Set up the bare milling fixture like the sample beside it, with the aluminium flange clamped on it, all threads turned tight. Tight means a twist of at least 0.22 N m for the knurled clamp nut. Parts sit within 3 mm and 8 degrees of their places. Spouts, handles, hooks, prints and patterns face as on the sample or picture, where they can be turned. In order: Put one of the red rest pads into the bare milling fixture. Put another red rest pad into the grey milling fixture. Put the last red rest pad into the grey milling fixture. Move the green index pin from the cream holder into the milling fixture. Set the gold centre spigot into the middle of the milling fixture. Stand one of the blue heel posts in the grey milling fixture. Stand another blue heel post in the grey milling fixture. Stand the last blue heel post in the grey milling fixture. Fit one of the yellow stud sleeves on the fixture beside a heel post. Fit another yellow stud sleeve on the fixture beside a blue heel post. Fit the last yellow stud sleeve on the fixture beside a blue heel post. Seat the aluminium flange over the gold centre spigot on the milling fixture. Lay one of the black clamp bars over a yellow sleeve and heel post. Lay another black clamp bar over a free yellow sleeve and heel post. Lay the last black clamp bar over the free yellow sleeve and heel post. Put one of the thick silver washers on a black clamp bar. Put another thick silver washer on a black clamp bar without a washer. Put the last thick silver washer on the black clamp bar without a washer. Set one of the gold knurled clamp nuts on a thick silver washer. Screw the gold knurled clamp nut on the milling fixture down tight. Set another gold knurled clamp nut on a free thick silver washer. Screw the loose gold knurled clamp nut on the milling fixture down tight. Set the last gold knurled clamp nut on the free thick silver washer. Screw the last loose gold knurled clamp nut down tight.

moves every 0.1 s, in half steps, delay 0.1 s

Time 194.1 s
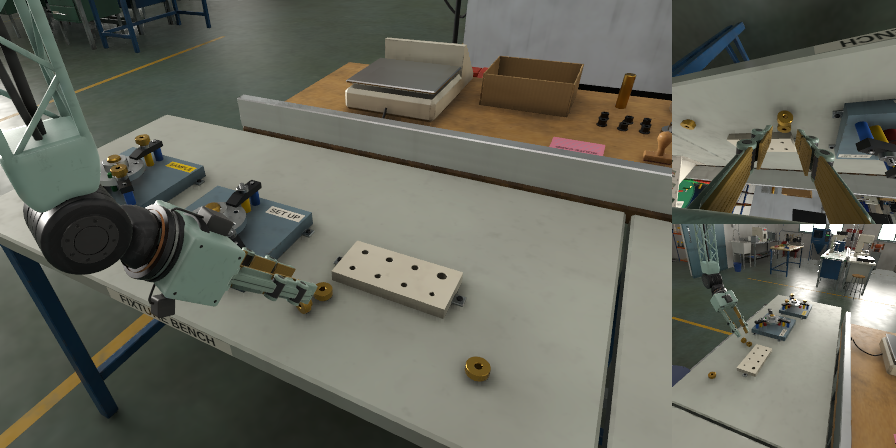C536 R475625388554570546435500576047e429448338

hold
hold
R502508498
R502518498
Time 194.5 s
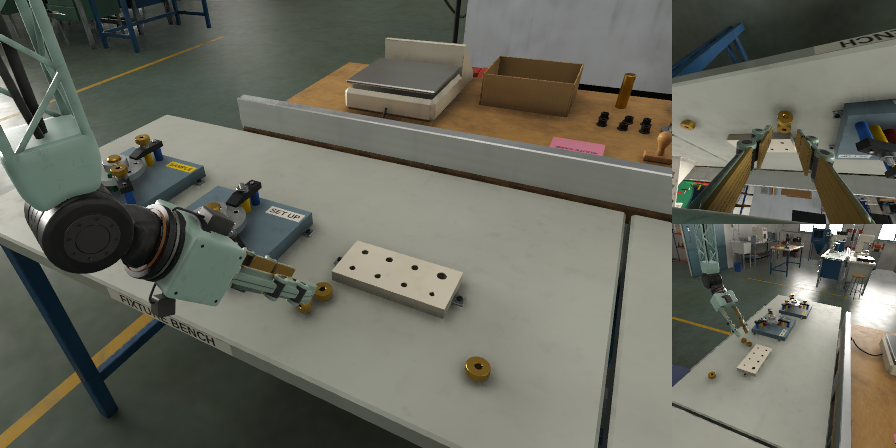C536 R475625388553571546434500576047e429448338

R502528498
R500534500
R500536500
R500534500
